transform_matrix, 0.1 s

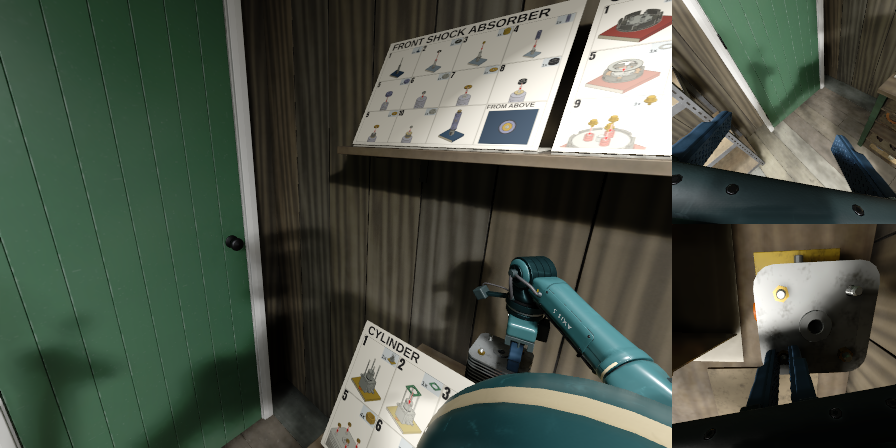R 138 -711 231, 0 0 -100, 13 -99 0, 12. L 419 265 499, 68 -51 -53, -73 -55 -41, 110. Base. Head -50 17. Camera 90 -72 694, 62 -73 -29, -76 -64 0
right matrix: 0.992 0.126 -0.001 0.138 0.126 -0.992 0.000 -0.711 -0.001 0.000 -1.000 0.231; gripper: 0.012
left matrix: 0.080 -0.727 0.682 0.419 -0.665 -0.549 -0.507 0.265 0.743 -0.413 -0.527 0.499; gripper: 0.110
base: 0.000 0.000 0.000
head: -0.871 0.295

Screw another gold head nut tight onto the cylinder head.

right matrix: 0.944 -0.330 -0.001 0.137 -0.330 -0.944 0.001 -0.710 -0.001 0.000 -1.000 0.231; gripper: 0.000
left matrix: 0.079 -0.726 0.683 0.418 -0.665 -0.549 -0.507 0.265 0.743 -0.414 -0.526 0.499
